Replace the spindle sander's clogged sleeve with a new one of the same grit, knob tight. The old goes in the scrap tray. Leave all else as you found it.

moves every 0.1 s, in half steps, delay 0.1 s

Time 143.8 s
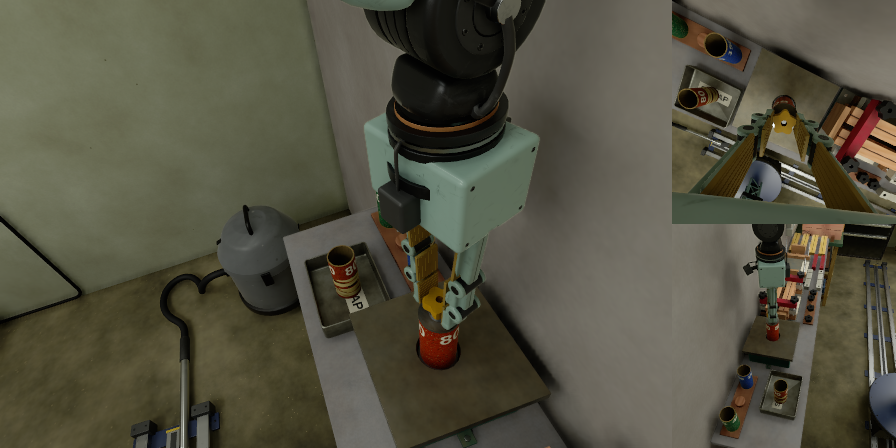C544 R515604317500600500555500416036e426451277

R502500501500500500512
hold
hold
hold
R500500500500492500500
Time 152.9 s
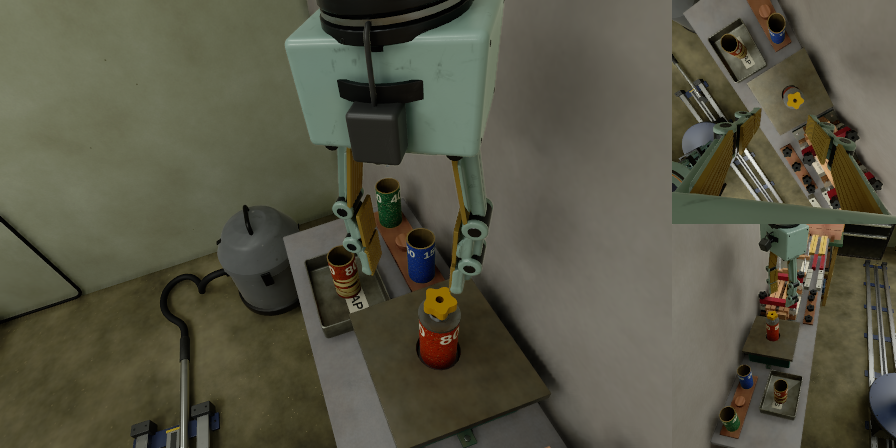C544 R506579313502600501593499463080e411436270

hold
hold
hold
hold
hold
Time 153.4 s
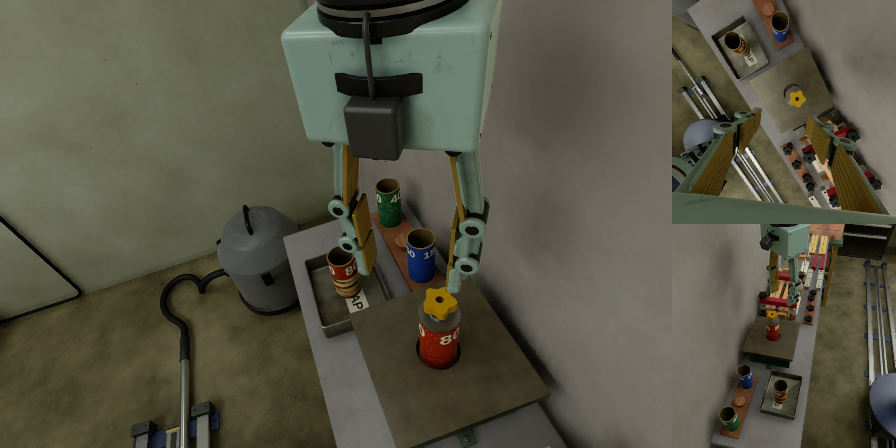C544 R505578312500600500593500464080e411437270

hold
hold
hold
hold
hold
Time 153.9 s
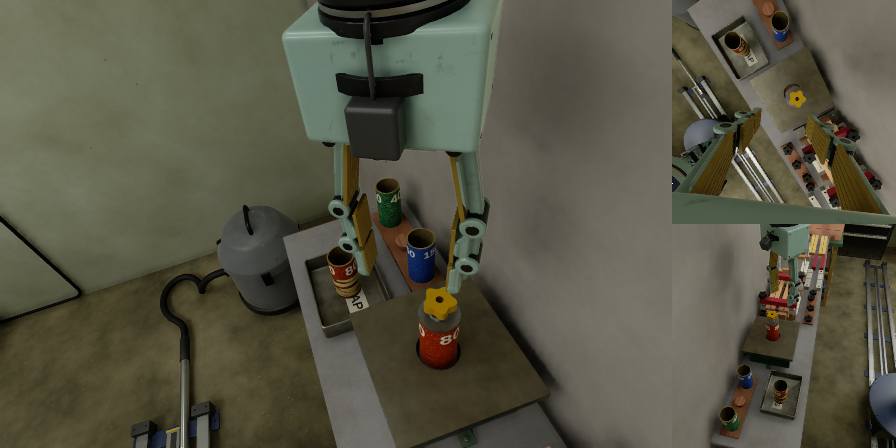C544 R505578312500600500593500464080e411437270

hold
hold
hold
hold
hold
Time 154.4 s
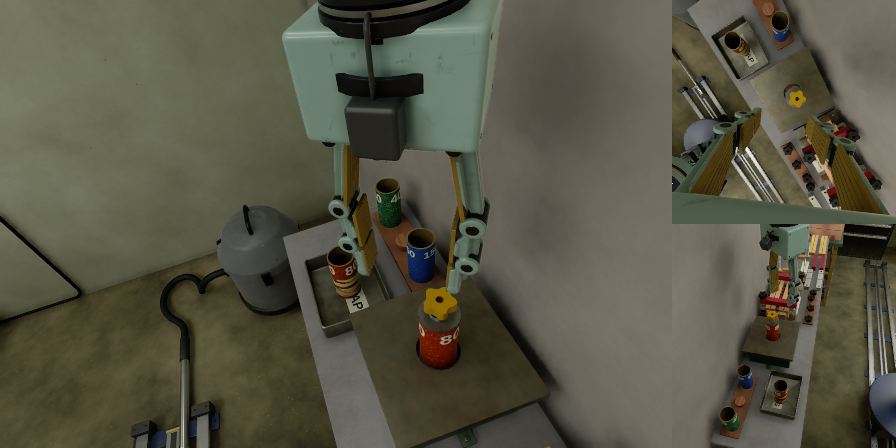C544 R505578312500600500593500464080e411437270

done
